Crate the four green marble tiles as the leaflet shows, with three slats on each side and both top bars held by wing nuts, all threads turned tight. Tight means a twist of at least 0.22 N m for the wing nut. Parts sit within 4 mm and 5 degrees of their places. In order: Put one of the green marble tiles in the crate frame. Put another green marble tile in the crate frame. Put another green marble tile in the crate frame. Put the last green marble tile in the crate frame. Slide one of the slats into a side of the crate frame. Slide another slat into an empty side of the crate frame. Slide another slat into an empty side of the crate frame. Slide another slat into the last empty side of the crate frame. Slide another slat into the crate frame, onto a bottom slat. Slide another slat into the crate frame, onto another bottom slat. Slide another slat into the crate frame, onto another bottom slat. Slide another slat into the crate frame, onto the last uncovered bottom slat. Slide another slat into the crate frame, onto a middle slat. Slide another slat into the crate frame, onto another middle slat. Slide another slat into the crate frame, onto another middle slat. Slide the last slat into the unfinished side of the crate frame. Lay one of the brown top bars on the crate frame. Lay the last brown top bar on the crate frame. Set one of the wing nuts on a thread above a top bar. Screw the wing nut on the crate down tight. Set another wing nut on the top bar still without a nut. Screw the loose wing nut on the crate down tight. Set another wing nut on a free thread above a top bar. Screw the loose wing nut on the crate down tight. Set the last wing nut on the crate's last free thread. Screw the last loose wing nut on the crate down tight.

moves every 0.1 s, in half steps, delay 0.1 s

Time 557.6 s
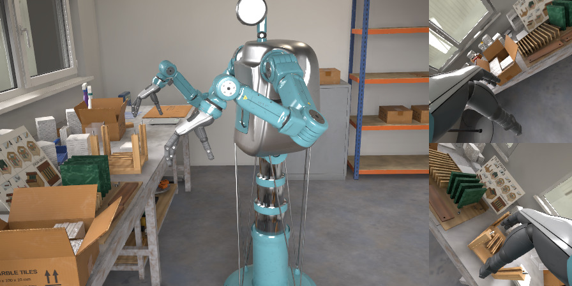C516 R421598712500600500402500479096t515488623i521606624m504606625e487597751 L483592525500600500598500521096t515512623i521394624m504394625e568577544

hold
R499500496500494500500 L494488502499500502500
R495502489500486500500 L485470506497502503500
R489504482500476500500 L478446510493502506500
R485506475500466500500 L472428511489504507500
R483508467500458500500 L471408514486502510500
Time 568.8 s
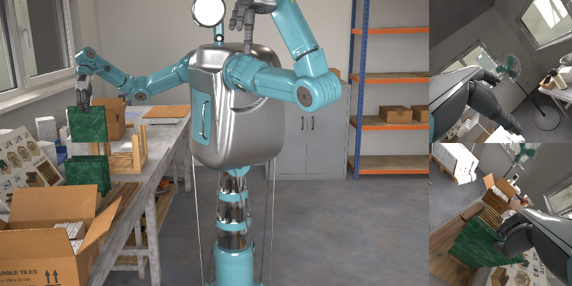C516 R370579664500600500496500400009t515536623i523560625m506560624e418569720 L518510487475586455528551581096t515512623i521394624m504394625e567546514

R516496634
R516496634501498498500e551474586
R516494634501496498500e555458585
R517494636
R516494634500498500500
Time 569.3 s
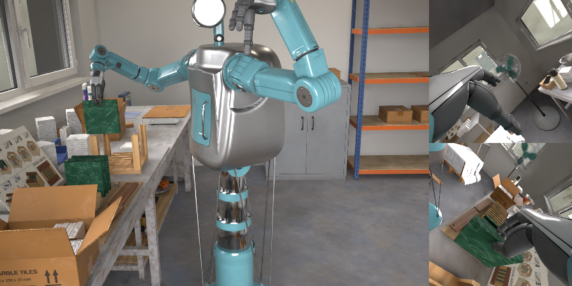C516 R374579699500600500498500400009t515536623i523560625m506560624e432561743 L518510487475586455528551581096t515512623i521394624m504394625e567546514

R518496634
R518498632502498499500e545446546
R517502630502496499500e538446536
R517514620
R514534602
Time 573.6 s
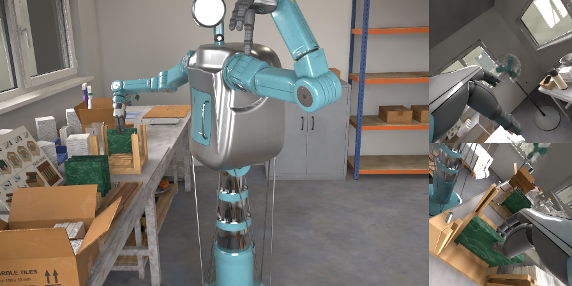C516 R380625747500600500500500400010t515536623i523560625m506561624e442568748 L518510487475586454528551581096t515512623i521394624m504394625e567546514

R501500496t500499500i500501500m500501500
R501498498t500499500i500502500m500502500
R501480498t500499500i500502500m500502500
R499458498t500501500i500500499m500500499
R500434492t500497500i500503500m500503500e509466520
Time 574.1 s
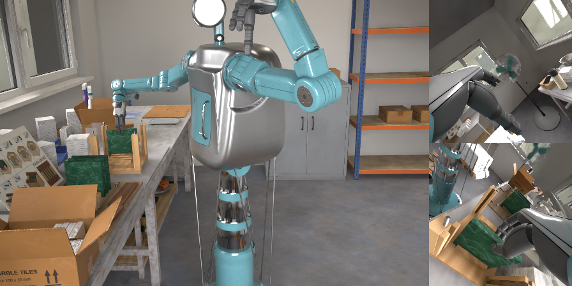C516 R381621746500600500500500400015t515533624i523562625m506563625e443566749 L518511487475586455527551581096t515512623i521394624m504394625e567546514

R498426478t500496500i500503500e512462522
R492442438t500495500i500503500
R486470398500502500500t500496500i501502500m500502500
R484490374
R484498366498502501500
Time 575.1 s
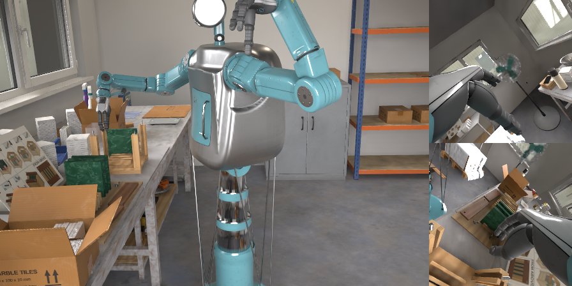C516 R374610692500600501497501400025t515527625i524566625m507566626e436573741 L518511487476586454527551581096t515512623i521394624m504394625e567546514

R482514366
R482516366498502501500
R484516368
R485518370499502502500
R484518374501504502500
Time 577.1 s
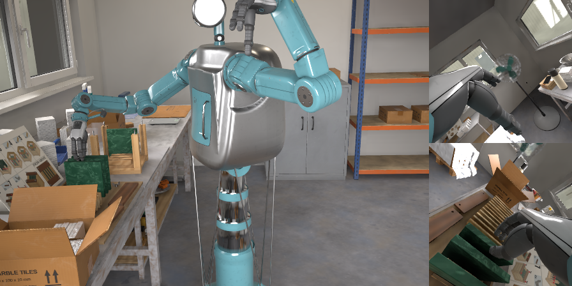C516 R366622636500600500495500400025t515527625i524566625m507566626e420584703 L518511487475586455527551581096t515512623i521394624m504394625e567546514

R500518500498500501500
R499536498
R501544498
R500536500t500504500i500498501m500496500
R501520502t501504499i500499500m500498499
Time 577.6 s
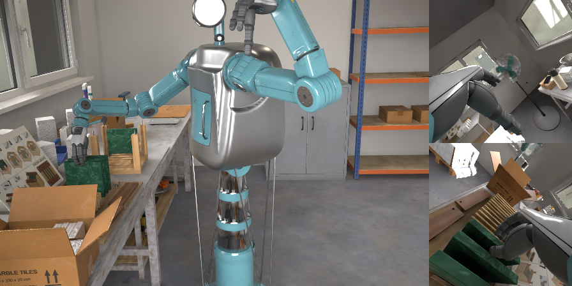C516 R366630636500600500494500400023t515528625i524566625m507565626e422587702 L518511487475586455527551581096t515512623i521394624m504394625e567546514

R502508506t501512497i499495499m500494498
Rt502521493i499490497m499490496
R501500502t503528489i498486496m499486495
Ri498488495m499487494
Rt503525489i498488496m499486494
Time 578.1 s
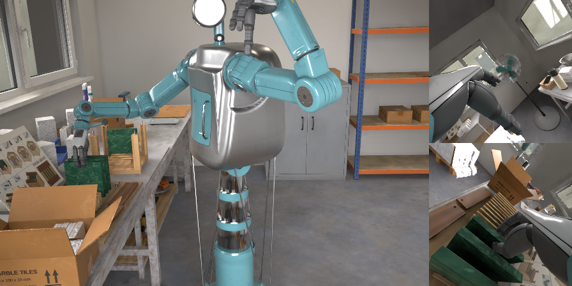C516 R367631637500600500495500400009t515537623i523561625m506561624e422587703 L518511487475586455527551581096t515512623i521394624m504394625e567546514

Ri498488496
hold
R500494500
R500486500
R498472501
R498452499
R499430498
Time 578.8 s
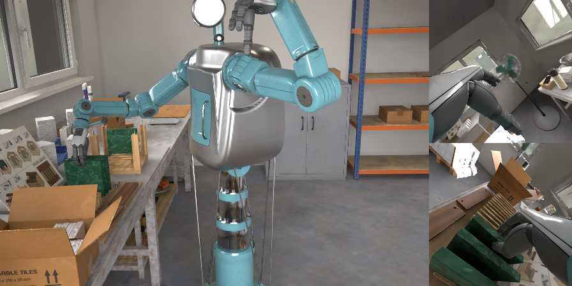C516 R366627637500600500495500400010t515537623i523561625m505561625e421586703 L518510487476586455528551581096t515512623i521394624m504394625e567546514

R500408500
R500390500
R500382500
R502378508
R504378522
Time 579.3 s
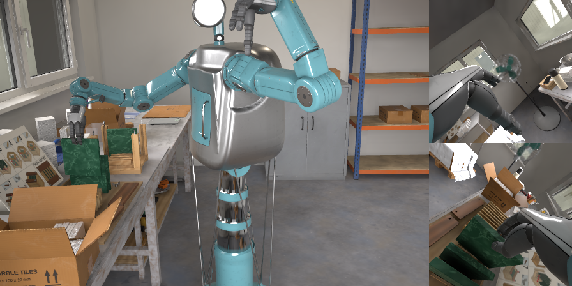C516 R366601637500600500495500400009t516536623i522561625m505560625e416577704 L518511487475586455528551581096t515512623i521394624m504394625e567546514

R507390542
R510408562
R511432584
R514452602500498500500
R516472618
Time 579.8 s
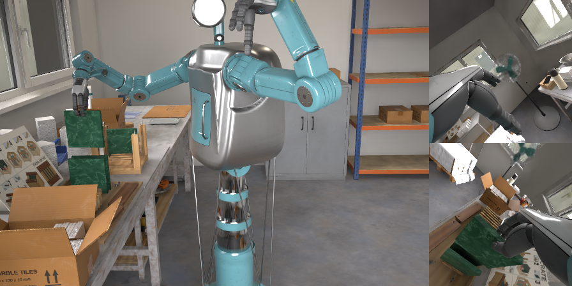C516 R369580655499600499495499400009t516536623i522561625m505560625e416569716 L518511487475586455528551581096t515512623i521394624m504394625e567546514

R519486627501498498500t501525488i499487495
R520494631501496498500
R520496631e551478586
R520494631500498500500
R520494631500498500500
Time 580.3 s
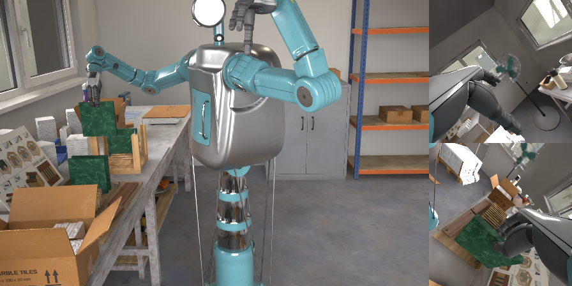C516 R374579689500600499497499400009t515537623i523561625m505560625e428564738 L518511487475586455528551581096t515512623i521394624m504394625e567546514

R520494631
R520496631502496499500e552456559
R519502627e551446553
R517508622502498499500e544452540
R518526607502498499500
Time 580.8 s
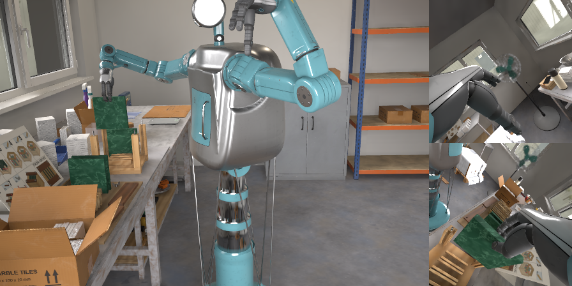C516 R378581723500600499499499400009t515537623i523561625m505560625e441554752 L518510487475586454527551581096t515512623i521394624m504394625e567546514

R514546587
R510568563
R507584544
R506594523
R504594507
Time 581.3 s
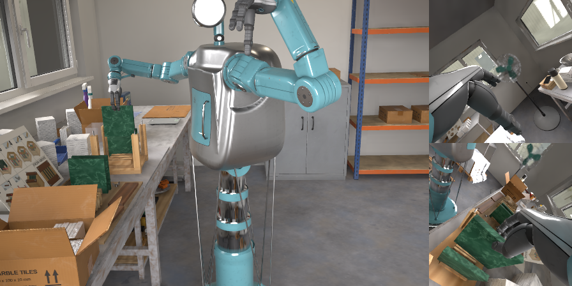C516 R380600738500600499500499400009t515537623i523561625m505560625e445560753 L518510487475586455528551581096t515512623i521394624m504394625e567546514

R502580499
R499560498
R499536498
R501522498
R502508499t501524489
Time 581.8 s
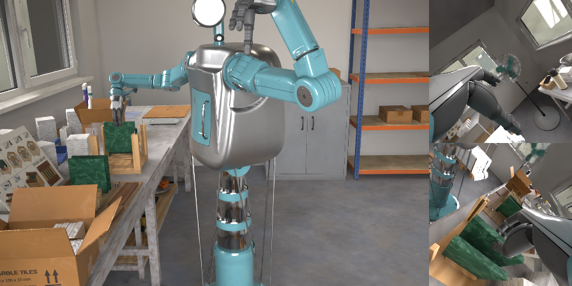C516 R380616738500600500500500400009t515537623i523561625m505560625e445567751 L518510487475586454528551581096t515512623i521394624m504394625e567546514

hold
hold
hold
Rm500486492
hold
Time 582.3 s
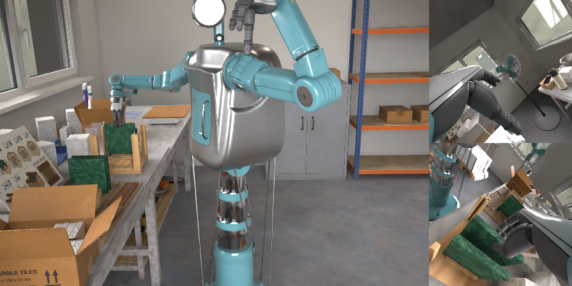C516 R381616738500600500500500400009t515537623i523561625m506560625e445567750 L518510487475586454528551581096t515512623i521394624m504394625e567546514

R501492498
hold
hold
hold
R501496498500498500500
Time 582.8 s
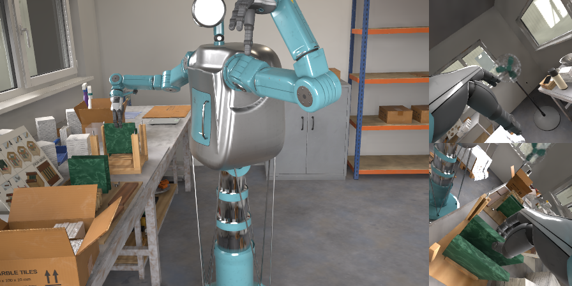C516 R381616738500600500500500400009t515537623i523561625m506560625e446567751 L518510487475586454528551581096t515512623i521394624m504394625e567546514

R501500496499496498500
R499502496
R499504496
R502506499
R502506499
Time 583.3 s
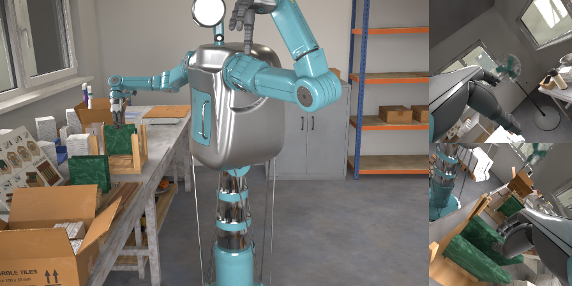C516 R381619737501600500502500400009t515537623i523561625m506560625e444568749 L518510487475586454528551581096t515512623i521394624m504394625e567546514

R500510500
R500514500
R500518500
R499518498
R501514498
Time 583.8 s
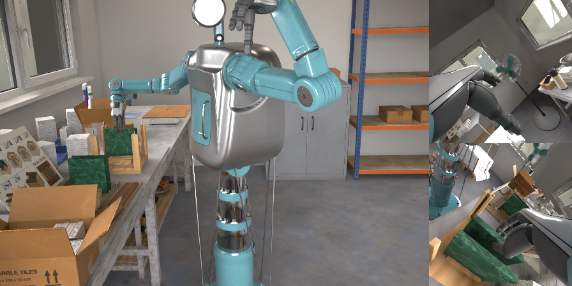C516 R380624737501600500502500400009t515537623i523561625m506560625e444571748 L518510487475586454528551581096t515512623i521394624m504394625e567546514

R502506499
R502500499
R500496500
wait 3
R499500498t500513496i499494498m500493497
R501500496t499500500i500499500m500499500
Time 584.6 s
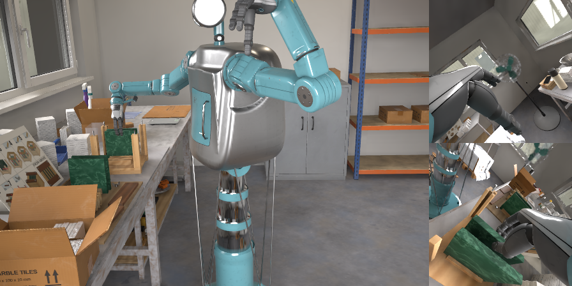C516 R381625738501600500502500400009t515536623i523561625m506560624e444571748 L518510487475586454528551581096t515512623i521394624m504394625e567546514

R500500494t500499500i500501500m500501500
R501498496t500499500i500502500m500502500
R499482498t500499500i500502500m500502500
R499460498t500501500i500500499m500500499
R500438494t500497500i500503500m500503500e507468519
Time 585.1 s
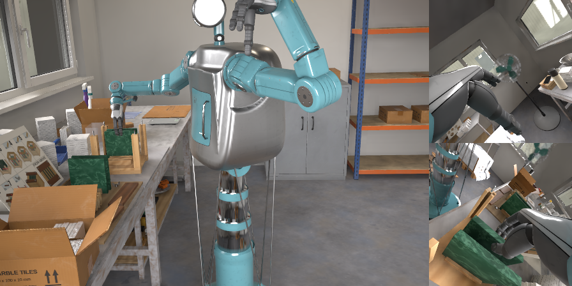C516 R380623737501600500502500400015t515533624i523563625m506563625e444570749 L518511487475586455527551581096t515512623i521394624m504394625e567546514

R499428482i500502500
R492442444500502500500t500495500i500502500
R486466405t500496500i500501500
R483486380500504500500m500501500
R481496373499504502500t500498501i500501501
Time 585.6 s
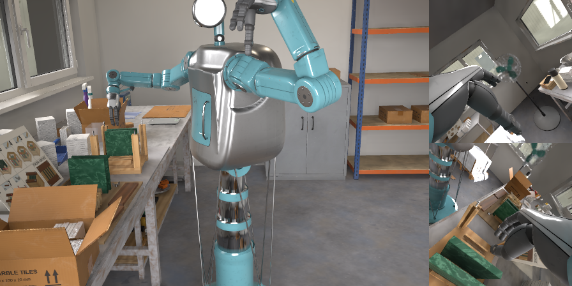C516 R379610722501600500501500400022t515529624i523565625m506566625e443568749 L518511487475586454527551581096t515512623i521394624m504394625e567546514

R481502371499504502500
R481506371
R481510371498502501500
R480512369498504501500
R481516371
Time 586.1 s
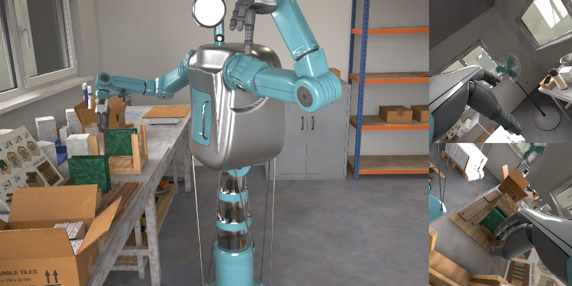C516 R374611689500600500498500400025t515527625i523566626m506566625e434577736 L518511487476586454527551581096t515512623i521394624m504394625e567546514

R481518373498504501500
R482520376
R481520381
R485522394501502502500
R488526412
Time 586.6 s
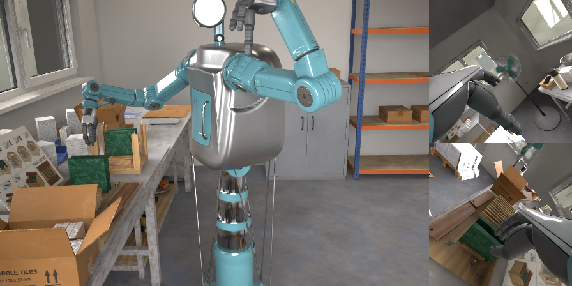C516 R369616657501600500496500400024t515527625i523566626m506566625e424583716 L518511487476586454527551581096t515512623i521394624m504394625e567546514

R491530440498502501500
R495532464498502501500
R498522484
hold
hold
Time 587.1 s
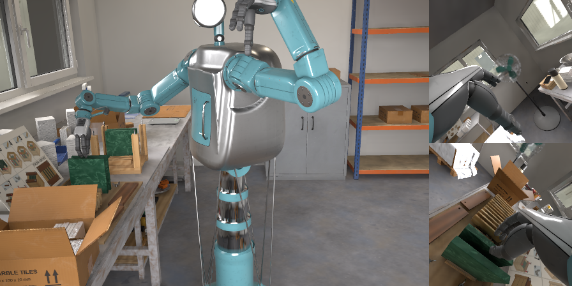C516 R367622645500600500494500400024t515527625i523566626m506566625e423586709 L518511487475586455528551581096t515512623i521394624m504394625e567546514

hold
hold
hold
R499502502
hold
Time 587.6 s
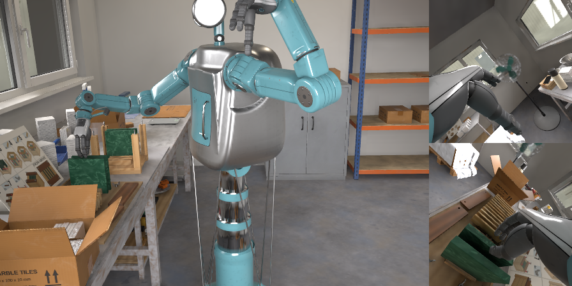C516 R367622645500600500494500400024t515527625i523566626m506566625e423586709 L518511487475586455527551581096t515512623i521394624m504394625e567546514

hold
hold
hold
hold
hold
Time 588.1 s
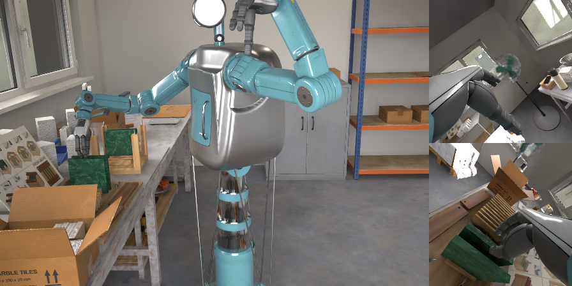C516 R367622645500600500494500400024t515527625i523566626m506566625e423586709 L518511487475586455527551581096t515512623i521394624m504394625e567546514

hold
hold
hold
R500518500
R501536498
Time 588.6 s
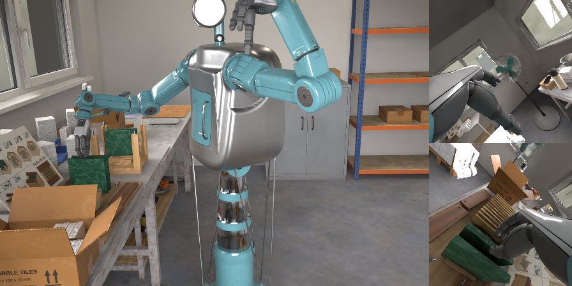C516 R367623645500600500494500400024t515527625i523566626m506566625e423586709 L518511487475586455527551581096t515512623i521394624m504394625e567546514

R501542498
R500534500t500504500i500497500m500498501
R501520504t501504499i500498499m500499500
R502508506t501512497i500494498m500495498
Rt502520493i499490497m500491496
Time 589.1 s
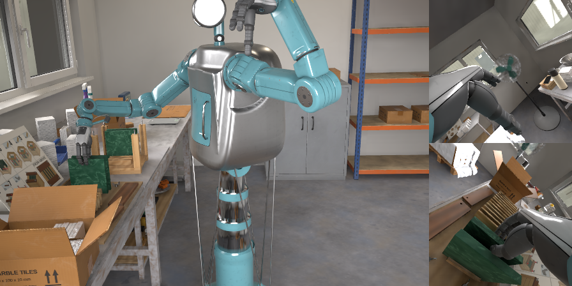C516 R367631646500600500494500400018t515531624i523564625m506565625e425588708 L518511487475586455527551581096t515512623i521394624m504394625e567546514

Rt503527489i498486496m499487495
Ri498487496
Rt503524490
Rt503525489i498486495m500489495
hold
R500494500
R500486500
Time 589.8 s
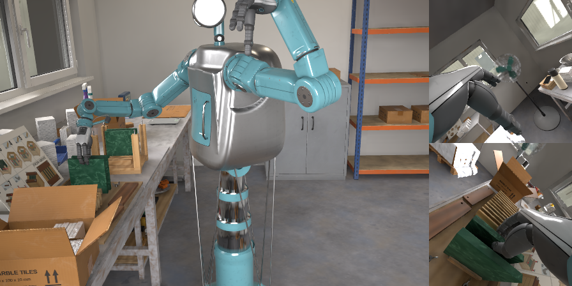C516 R367631646500600500494500400009t515537623i523561625m507561624e425588709 L518511487475586455527551581096t515512623i521394624m504394625e567546514

R499470498
R499450498
R500426500
R500402500
R498382501
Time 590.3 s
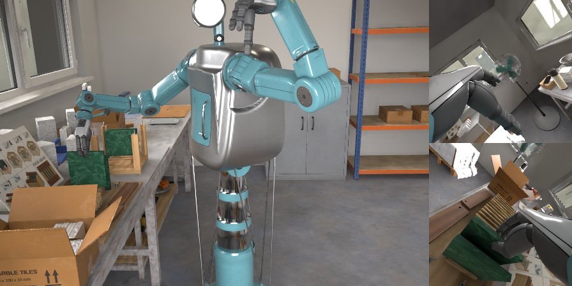C516 R367617646500600500494500400010t515537623i523561625m507561624e422584710 L518510487475586455528551581096t515512623i521394624m504394625e567546514

R501374502
R504374514
R506378530500498500500
R510394553
R513414575
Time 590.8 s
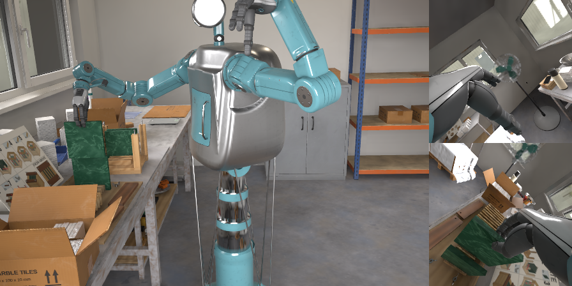C516 R368588652500600500495500400010t515537623i523561625m507561624e416573713 L518511487475586455528551581096t515512623i521394624m504394625e567546514

R515440599500498500500
R518460617
R521480629500496500500
R523490635e553472594
R524494639501496498500e562460595
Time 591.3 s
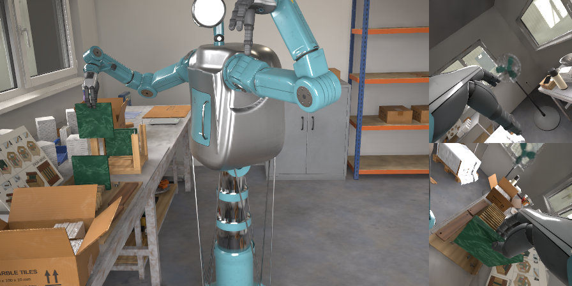C516 R373579682499600499497499400010t515537623i523561625m507561624e425567733 L518510487475586455528551581096t515512623i521394624m504394625e567546514

R524496639
R523498637502498499500
R522504633500496500500
R520522617
R517542599502498499500
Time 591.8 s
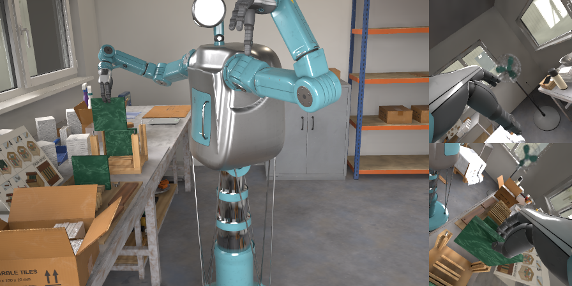C516 R378582717500600499500499400009t515537623i523561625m507561624e440558750 L518510487475586455528551581096t515512623i521394624m504394625e567546514

R513566575
R510582555502498499500
R508596529
R505598511
R502588501
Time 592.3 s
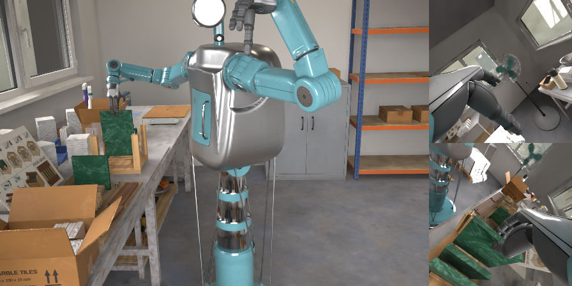C516 R380604729500600499501499400010t515537623i523561625m507561624e446566751 L518510487475586455528551581096t515512623i521394624m504394625e567546514

R502566499
R500542500
R501524498
R501508498
hold
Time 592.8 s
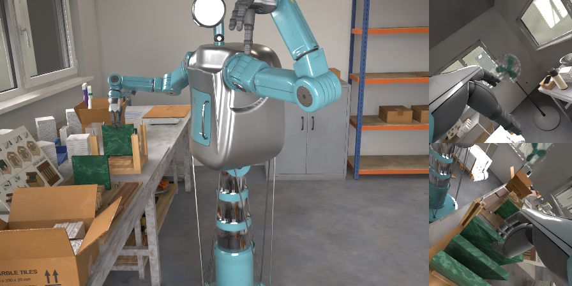C516 R381616729500600500501500400010t515537623i523561625m507561624e446571749 L518510487475586454528551581096t515512623i521394624m504394625e567546514

hold
R500492500
hold
hold
hold
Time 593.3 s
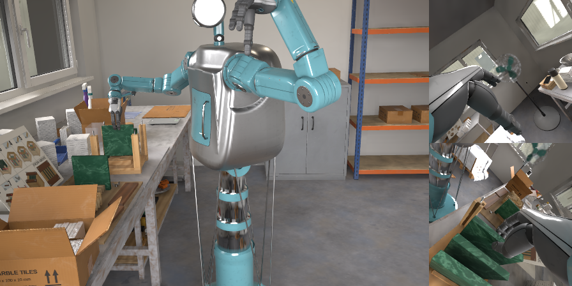C516 R380616729500600500501500400010t515537623i523561625m507561624e446571749 L518510487475586454528551581096t515512623i521394624m504394625e567546514

hold
R501492498
hold
hold
hold
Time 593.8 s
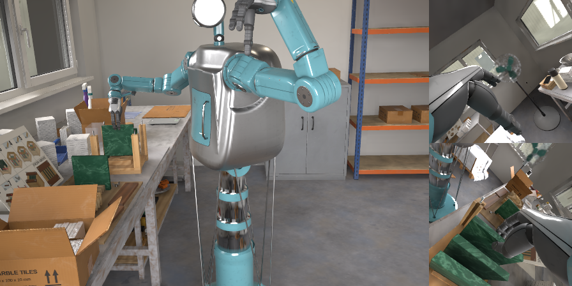C516 R381616729500600500501500400010t515537623i523561625m507561624e446571749 L518510487475586454528551581096t515512623i521394624m504394625e567546514

R502498499500504500500
R501500498
R501504498500504500500
R501504498
R502506499
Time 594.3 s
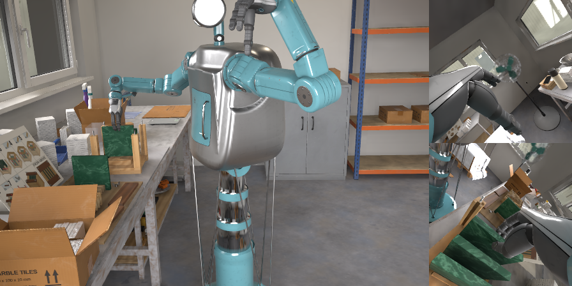C516 R381618729500600500498500400010t515537623i523561625m507561624e447572749 L518510487475586454528551581096t515512623i521394624m504394625e567546514

R500506500
R500510500
R499514498
R501516498t504525489i498485494m499489495
R502518499
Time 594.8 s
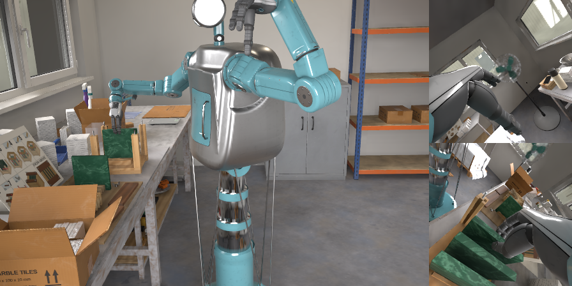C516 R381622729500600500498500400009t515537623i524561625m507561624e447574748 L518510487475586454528551581096t515512623i521394624m504394625e567546514

R502514499
R500508500
R500500500
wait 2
R499502498t502513496i499493498m499494498
R501502496t501500500i500499500m500499500
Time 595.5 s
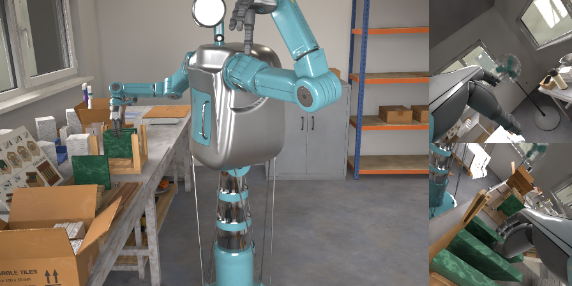C516 R381625729500600500498500400010t516537623i524561625m507561624e447575748 L518510487475586454528551581096t515512623i521394624m504394625e567546514

Rt500499500i500501500m500501500
R501500498t500499500i500502500m500502500
R499484498t500499500i500502500m500503500
R499462498t500501500i500500499m500500499
R498438494t500497500i500503500m500503500
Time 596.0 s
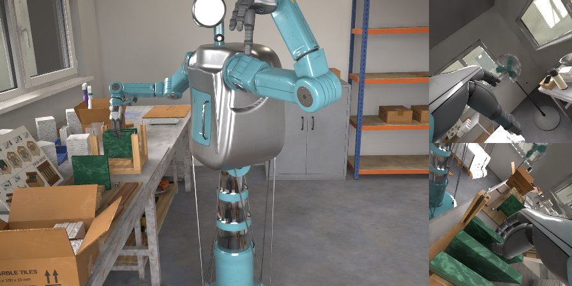C516 R381623728500600500498500400015t516534624i524563625m507564624e447574748 L518511487475586455527551581096t515512623i521394624m504394625e567546514

R498430484i500502500m500501500e500470515
R491442451t500495500i500503501m500502501
R486464413500502500500t500496501
R481484387t500496500
R478496377498502501500t500498500m500501500
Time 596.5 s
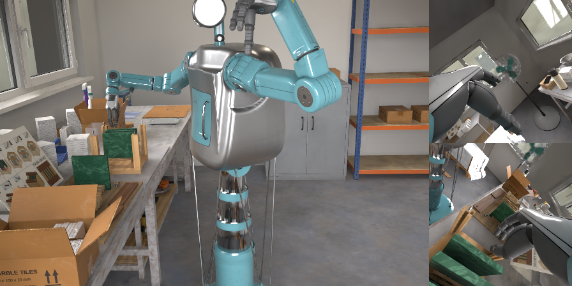C516 R379610715500600501497501400022t515529624i524566625m507566625e444572747 L518511487475586454527551581096t515512623i521394624m504394625e567546514

R478506376498502501500
R476510376
R476514376498502501500
R478518377
R479522381500502500500
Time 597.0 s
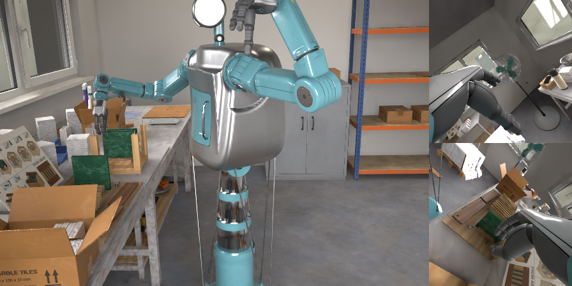C516 R373612683500600500496500400024t515528624i524566626m507567625e432580732 L518511487475586454527551581096t515512623i521394624m504394625e567546514

R481524387
R483526401498502501500
R487528419
R490532445
R493532467
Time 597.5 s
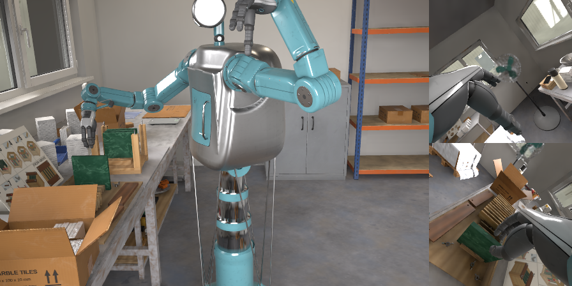C516 R368619657501600500495500400024t515528624i524566626m507567625e425585716 L518511487475586455527551581096t515512623i521394624m504394625e567546514

R498522486
R501508496
hold
hold
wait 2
R499502502
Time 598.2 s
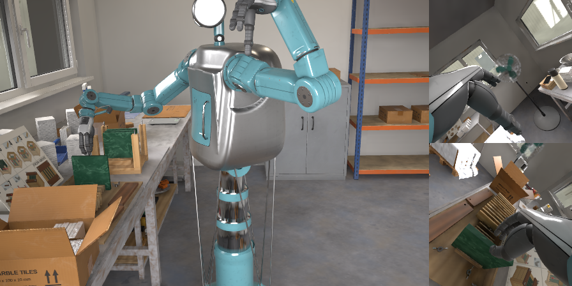C516 R368622654500600500495500400024t515528624i524566626m507567625e425586715 L518511487475586455527551581096t515512623i521394624m504394625e567546514

hold
hold
hold
R500518500
R499536498502502501500
R499542498
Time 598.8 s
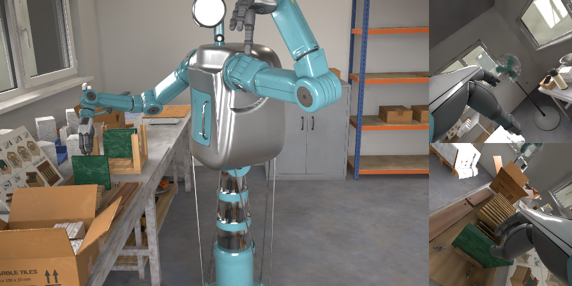C516 R368625655500600500494500400024t515528624i524566626m507567625e426587714 L518511487475586455527551581096t515512623i521394624m504394625e567546514

R500534500500500500500t500502501i500497500m500498501
R501520504t500504501i500496500m500496501
R501506504t500505500i500494500m500495500
R499500504t500506500i499494500m500494500
Rt500506500i499494500m500494500
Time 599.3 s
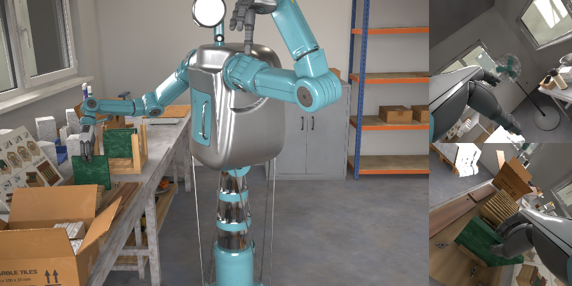C516 R368631655500600500494500400015t515532625i524561626m507562626e427588714 L518511487475586455527551581096t515512623i521394624m504394625e567546514

Rt500502500i500499500m500494500
Rt500507497i499496498m499497498
Rt501519493i498490496m499493495
Rt503529487i497485494m499488493
Rt503530486i497484494m499486493
